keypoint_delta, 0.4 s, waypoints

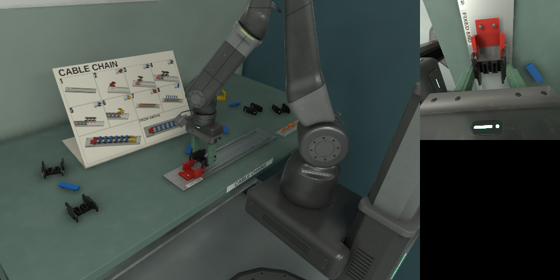R 21 545 805, 4 100 -4, -71 5 70, 56. Base. Camera 593, 4 52 86, 100 -8 0

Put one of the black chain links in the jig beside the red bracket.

R499511501494500506508499492 B500500500
